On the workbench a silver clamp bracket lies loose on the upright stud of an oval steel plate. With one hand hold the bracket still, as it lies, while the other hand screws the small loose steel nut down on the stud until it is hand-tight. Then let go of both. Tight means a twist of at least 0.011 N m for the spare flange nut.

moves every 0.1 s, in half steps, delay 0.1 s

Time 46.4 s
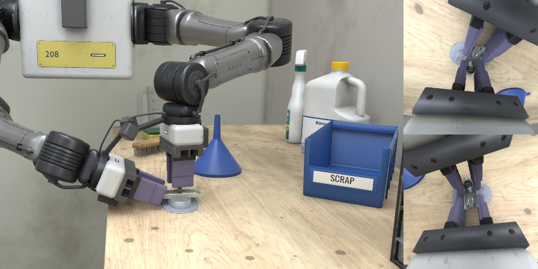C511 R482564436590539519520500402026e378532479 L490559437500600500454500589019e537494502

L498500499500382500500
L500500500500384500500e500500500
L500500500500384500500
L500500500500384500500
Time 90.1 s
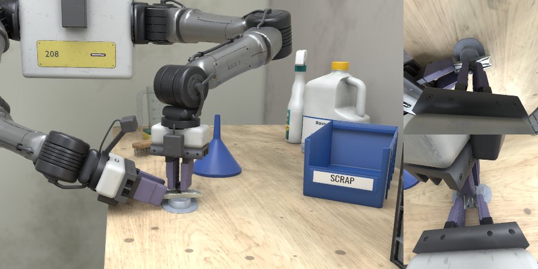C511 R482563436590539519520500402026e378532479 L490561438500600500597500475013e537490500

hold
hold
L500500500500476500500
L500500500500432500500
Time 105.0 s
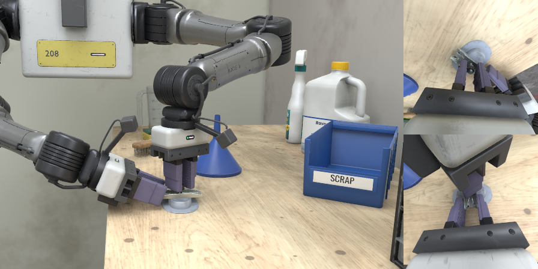C511 R482564436590539519520500402026e379532479 L490561437500600500428500431019e537493501

hold
L500500500500502500495
hold
L500500500500500500500
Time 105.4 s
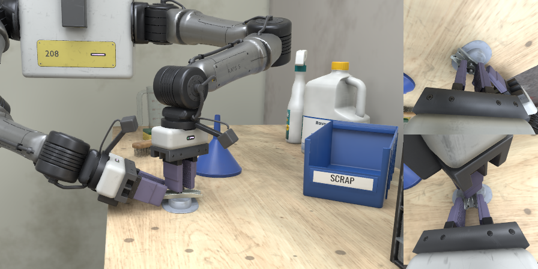C511 R482564436590539519520500402026e379532479 L490561438500600500429500429019e537494501

L500500500500500500495
hold
L500500500500500500496
L500500500500502500496
L501504503500516500500
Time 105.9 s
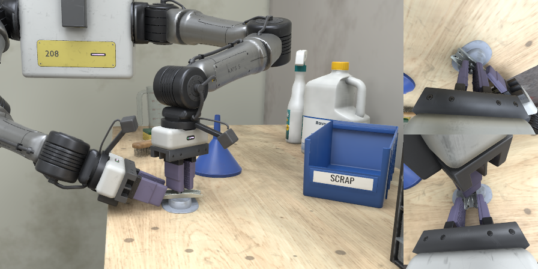C511 R482564436590539519520500402026e379532479 L490561438500600500429500429013e537494501

L500510504500538500500
L500510504500572500500e499496497
L500510504500604500500e499494497
L500510504502622501500e499496497
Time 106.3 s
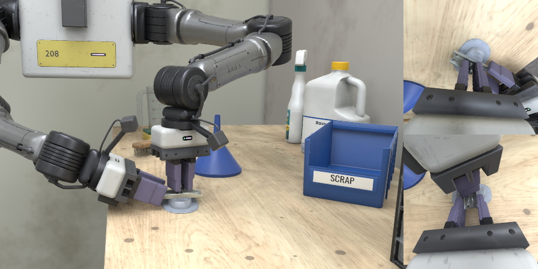C511 R482563436590539519520500402026e379532479 L490561438500600499409500460013e537493501

L500510504503626499500e497500497
L498510504500626500500e497500497
L498512504500626500500e497498497
L498510504500626500500
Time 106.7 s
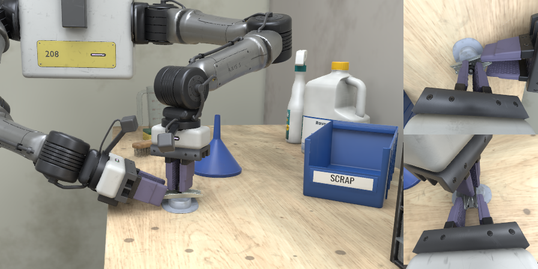C511 R482563436590539519520500402026e378532479 L490562438500600499411500546013e537492501

L498510504501626498500
L498512504501626498500
L498510504502626501500e497498497
L498510504502626501500e497496497
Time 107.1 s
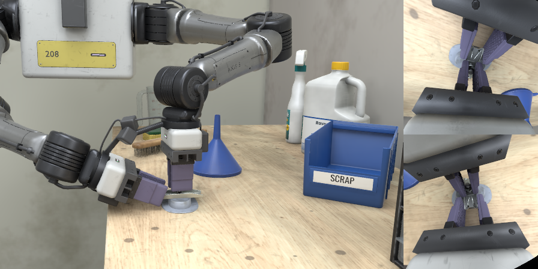C511 R482563436590539519520500402026e379532479 L490562438500600500481500598013e537492501

L498510504500626500500e500496500
L498510506500626500500e500498500
L500510506501626498500e497502497
L500510506501626498500e497500497
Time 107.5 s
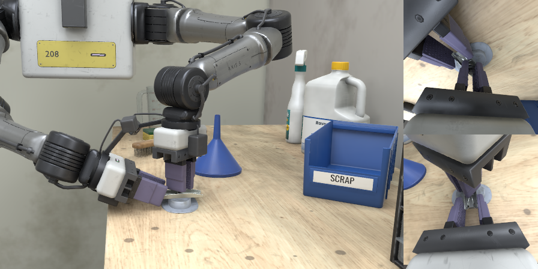C511 R482563436590539519521500402026e379532479 L490562438500600500564500577013e536490500

L500510504500628500500e500498500
L500510504502628501500e497500497
L500510504503618499500e497500497
L501506503501574498500
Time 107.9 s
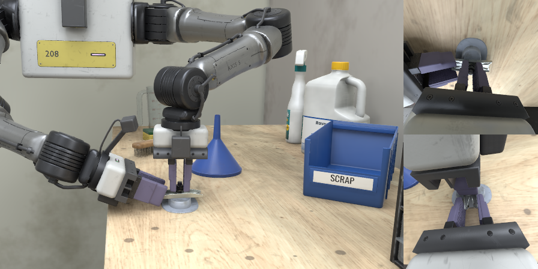C511 R482563436590539519521500402026e379532479 L490562438500600500600500497013e536489500

L502500501500530500500
hold
L500500500
hold
hold
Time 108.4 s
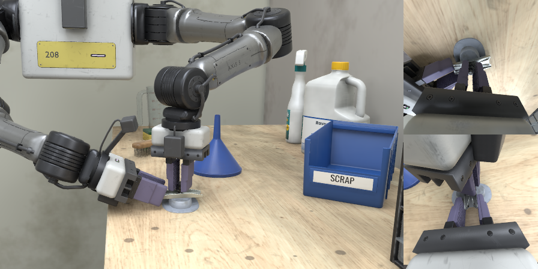C511 R482564436590539519520500402026e378532479 L490562438500600500597500475013e536489500

L500500500500502500510
L500500500500502500506
hold
hold
hold
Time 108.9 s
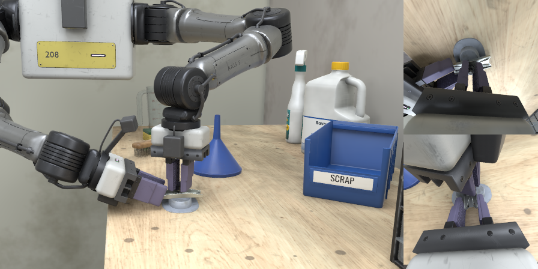C511 R482563436590539519520500402026e378532479 L490562438500600500597500474013e536489500

hold
L500500500500474500500
L500498500500430500500
L500498500500396500500e500498500
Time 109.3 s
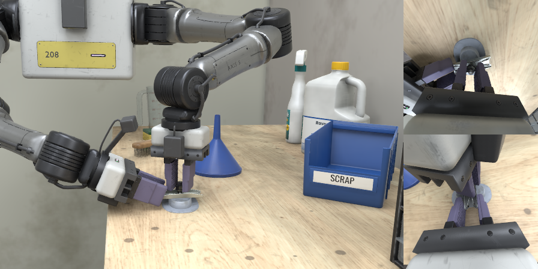C511 R482564436590539519520500402026e378532479 L490562438500600500598500480019e536489500

L500500500500384500500
L500500500500384500500
L500502500500384500500
L500500500500384500500e500502500
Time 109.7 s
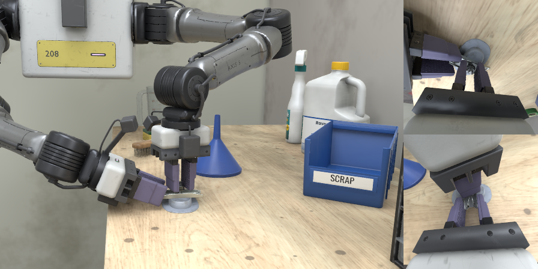C511 R482564436590539519520500402026e379532479 L490561438500600500584500555019e536490500

L500500500500384500500
L501498498500384500500
L500502500500384500500e500502500
L500500500500382500500
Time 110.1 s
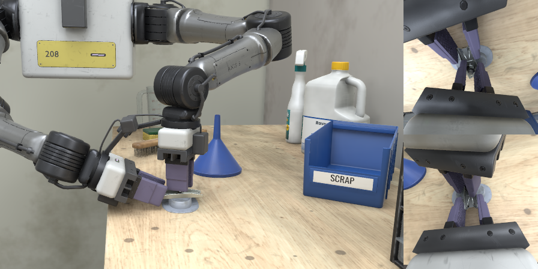C511 R482563436590539519520500402026e379532479 L490561438500600500516500599019e537491500

L500500500500382500500
L500500500500384500500e500502500
L500500500500384500500
L500500500500384500500
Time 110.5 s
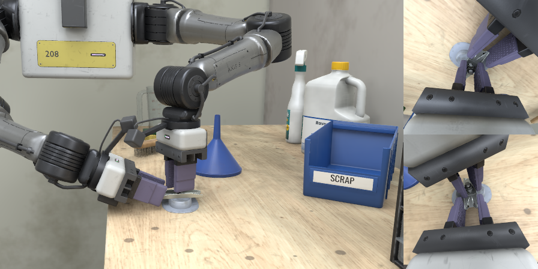C511 R482564436590539519520500402026e379532479 L490562438500600500437500577019e537491501

L500500500500382500500e500502500
L500500500500384500500
L500500500500384500500
L500500500500384500500e501504503
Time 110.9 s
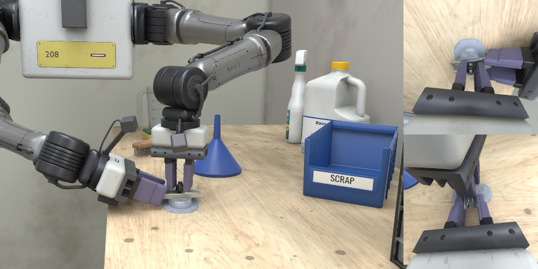C511 R482564436590539519520500402026e378532479 L490561438500600500400500505019e537492501

L500500500500384500500
L500500500500408500500
L500502500500452500500
L500500500
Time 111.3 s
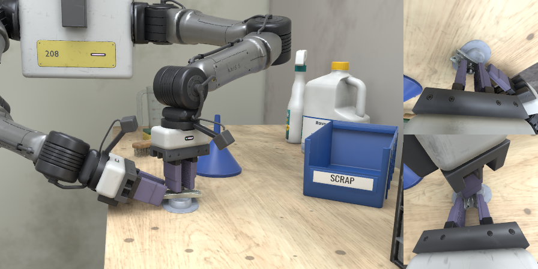C511 R482564436590539519520500402026e379532479 L490562438500600500425500434019e537493501

hold
hold
L500500500500502500495
hold
hold
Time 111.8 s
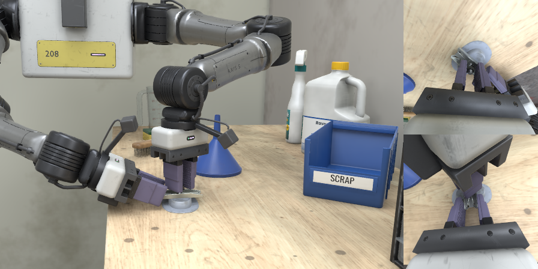C511 R482564436590539519520500402026e379532479 L490562438500600500429500429019e537493501

hold
hold
L500500500500500500496
hold
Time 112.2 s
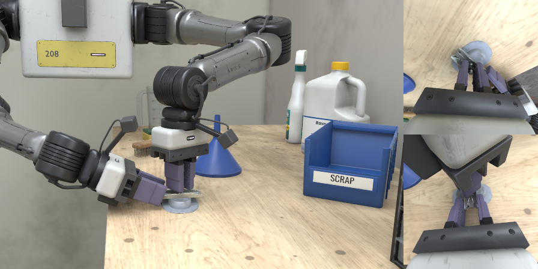C511 R482564436590539519520500402026e379532479 L490562438500600500429500429014e537493501

L500500500500500500496
L499502502500508500500
L501508503500524500505
L500512504500554500500e499496497
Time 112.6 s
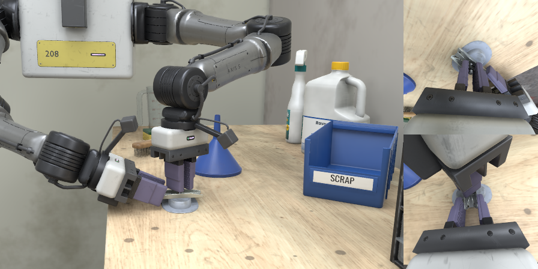C511 R482564436590539519520500402026e379532479 L490562438500600500428500431013e537493501

L500512504500590500500e499494497
L500512504500614500500e500500500
L500512504502624501500e497500497
L500512504502626501500e497500497
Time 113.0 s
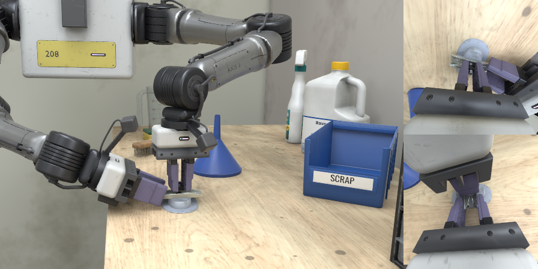C511 R482563436590539519521500402026e379532479 L490562438500600499402500481013e537492501

L500512504500626500500e500500500
L500512504500626500500e500498500
L500512504501626498500
L500512504501626498500
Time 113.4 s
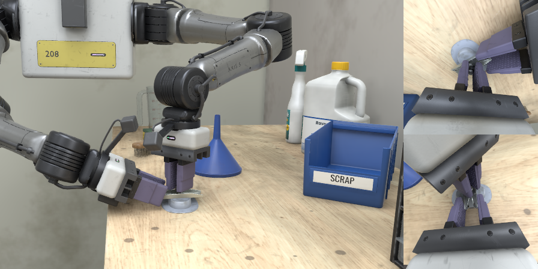C511 R482563436590539519520500402026e379532479 L490562438499600499424500564013e537491501

L500512504501626498500
L500512504503626499500e497496497
L500512504503626499500
L500512504500626500500
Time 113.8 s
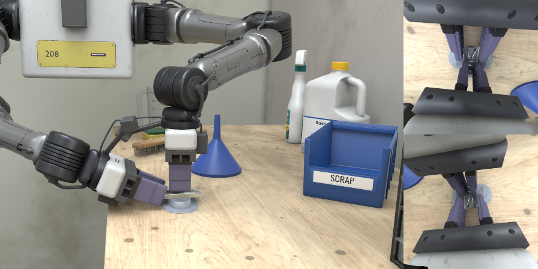C511 R482563436590539519520500402026e379532479 L490562438500600500503500600013e536490500

L500512504500626500500
L500512504501626498500e497496497
L500512504501626498500e497494497
L500512504500626500500e497500497
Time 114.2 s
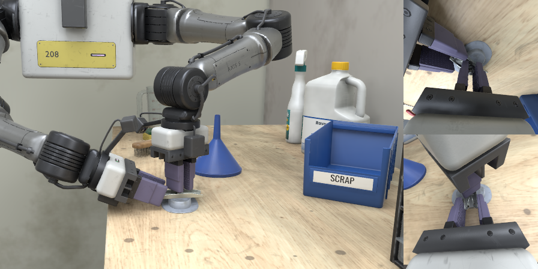C511 R482563436590539519520500402026e378532479 L490562438500600500580500560013e536490500

L500512504502626501500e497502497
L501508503501600498500
L502504501501552498500
L500502500
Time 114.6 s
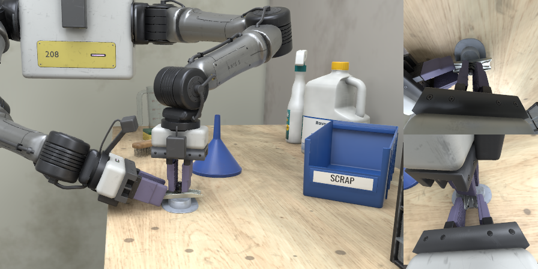C511 R482564436590539519520500402026e378532479 L490562438500600500598500481013e536489500

L500500500500502500500
hold
hold
hold
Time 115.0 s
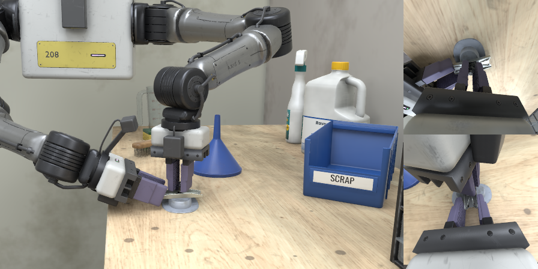C511 R482563436590539519520500402026e378532479 L490562438500600500597500474013e536489500

L500500500500500500510
L500500500500500500506
hold
hold
L500500500500476500500
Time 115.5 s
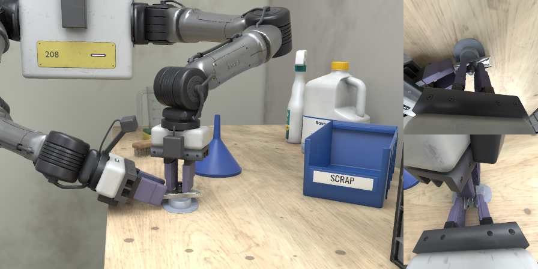C511 R482563436590539519520500402026e378532479 L490562438500600500597500474019e536489500

L500500500500430500500
L500500500500396500500
L500500500500384500500e497500497
L501500498500384500500
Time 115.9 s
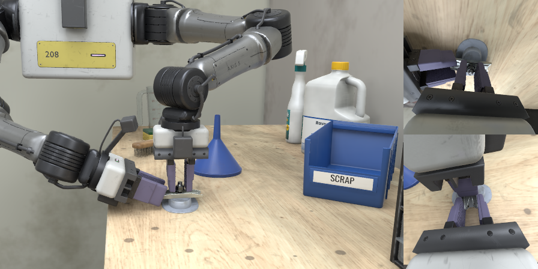C511 R482564436590539519520500402026e378532479 L490562438500600500596500526019e536490500

L501500498500384500500
L500500500500384500500e500502500
L499500502500384500500
L500500500500384500500
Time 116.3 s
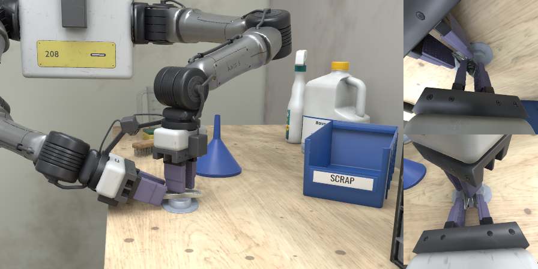C511 R482564436590539519520500402026e379532479 L490562438500600500545500589019e536490500

L500500500500382500500e500502500
L500500500500382500500
L500500500500384500500
L500502500500384500500e500502500
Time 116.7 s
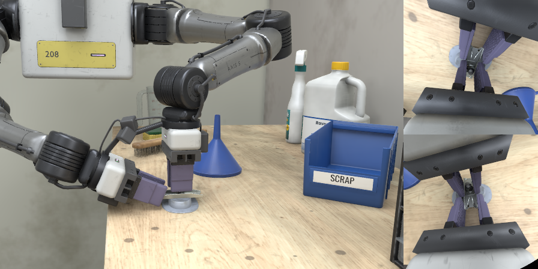C511 R482564436590539519520500402026e378532479 L490562438500600500464500593019e536490500

L500500500500384500500
L501498498500384500500
L500500500500384500500
L500500500500384500500e500500500
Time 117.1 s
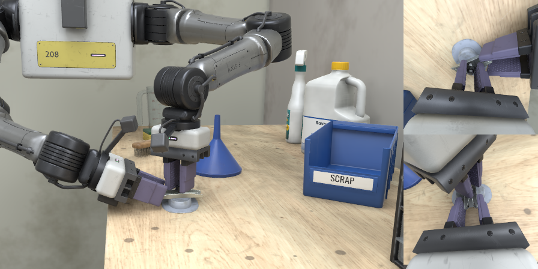C511 R482564436590539519520500402026e378532479 L490562438500600500407500536019e537491500

L500500500500382500500
L500500500500382500500
L500502500500382500500e501506503
L500500500500408500500
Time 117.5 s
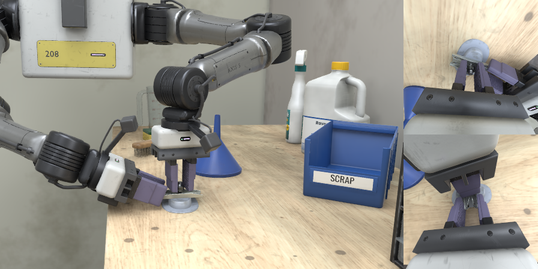C511 R482564436590539519520500402026e379532479 L490562438500600500411500454019e537492501

L500500500500454500500
L500500500
hold
hold
L500500500500500500495
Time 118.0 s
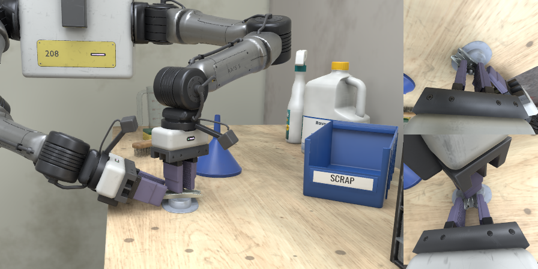C511 R482564436590539519520500402026e379532479 L490562438500600500429500429019e537493501

hold
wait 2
L500500500500500500495
L500500500500500500496
hold
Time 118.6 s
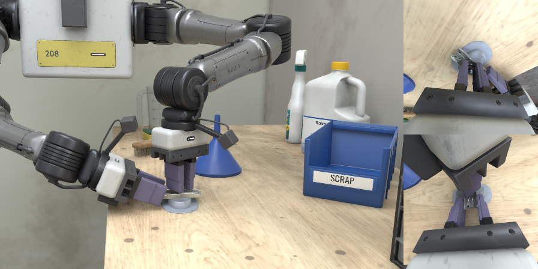C511 R482564436590539519520500402026e379532479 L490562438500600500429500429013e537493501

L500500500500500500496
L500502500500508500500
L501508503500524500500
L500510504500554500500
L500512504500592500500e499496497
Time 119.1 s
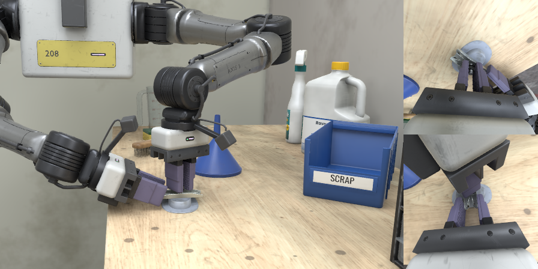C511 R482563436590539519520500402026e379532479 L490562438500600500422500438013e537493501

L500512504500616500500e499494497
L500512504500624500500e500498500
L500512504501626498500e498502499
L500512504501626498500e497500497
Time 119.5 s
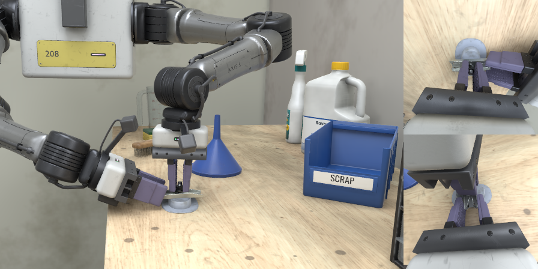C511 R482563436590539519520500402026e379532479 L490562438500600499401500514013e537491501

L500512504503626499500e497498497
L500512504502626501500e497502497
L500512504500628500500e500500500
L500512504500628500500e500498500
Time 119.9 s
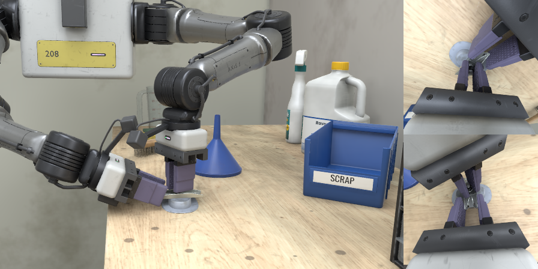C511 R482563436590539519520500402026e379532479 L490562438499600500449500586013e537490500

L500512504501626498500
L500512504501626498500
L500512504501626498500
L500512504503626499500e498500499
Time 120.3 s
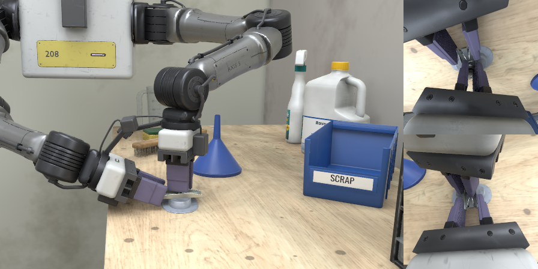C511 R482563436590539519520500402026e379532479 L490562438500600499536501593013e536490500

L500512504503626499500e497494497
L500512504500626500500e500498500
L500512504500626500500e500502500
L500512504501626498500e498504499
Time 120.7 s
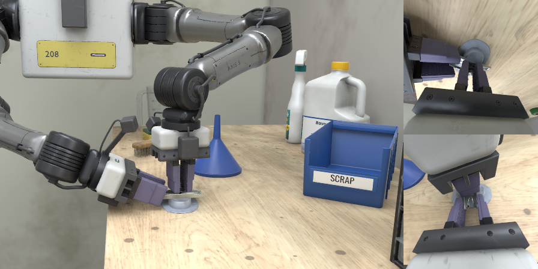C511 R482563436590539519520500402026e379532479 L490562438500600499595501530013e536489500

L500508504501600498500e497500497
L499504502502552501500
L500500500502516501500
hold
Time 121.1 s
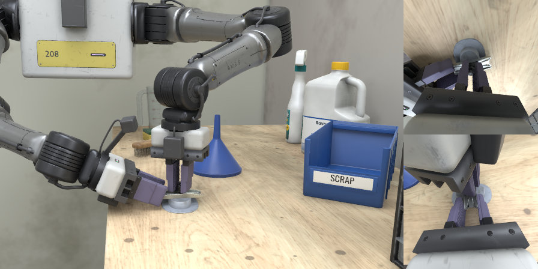C511 R482564436590539519520500402026e379532479 L490562438500600500597500475013e536488500

L500500500
hold
hold
L500500500500500500510
L500500500500500500506
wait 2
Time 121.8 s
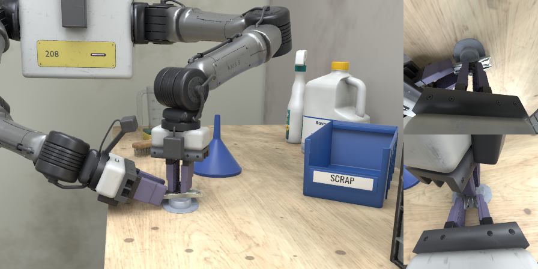C511 R482563436590539519520500402026e379532479 L490562438500600500597500474017e536488500

L500500500500474500500
L500500500500430500500
L500500500500398500500
L500500500500386500500e500500500
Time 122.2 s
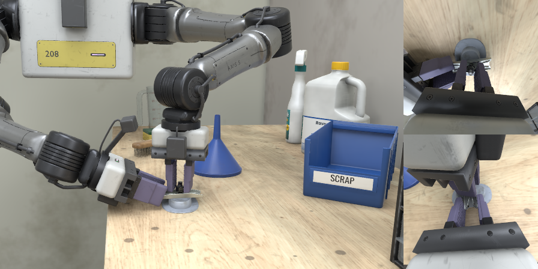C511 R482564436590539519520500402026e379532479 L490562438500600500600500496019e536489500

L500500500500384500500
L500500500500384500500
L500500500500384500500e500502500
L500500500500384500500
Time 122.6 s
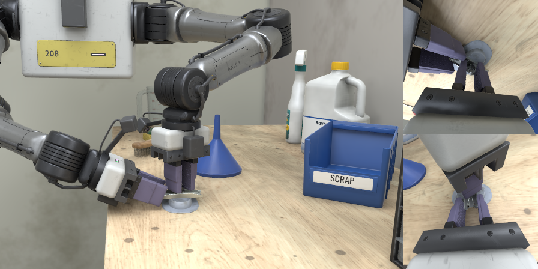C511 R482564436590539519520500402026e379532479 L490562438500600500571500571019e536490500

L500500500500384500500
L500500500500382500500e500502500
L500500500500384500500
L500500500500384500500
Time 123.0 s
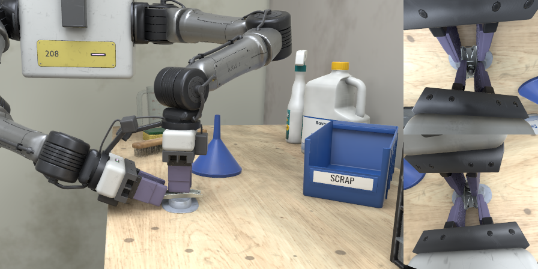C511 R482564436590539519520500402026e379532479 L490562438500600500495500600019e536490500

L500502500502384501500e500500500
L500500500500384500500
L501498498500382500500
L500500500500382500500
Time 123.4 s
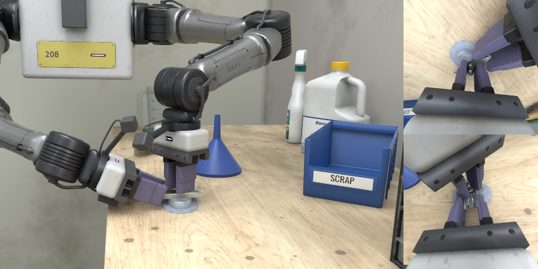C511 R482564436590539519520500402026e378532479 L490562438500600500422500563019e536490500

L500500500500384500500e500500500
L500500500500384500500
L500500500500384500500
L500500500500384500500e501504503
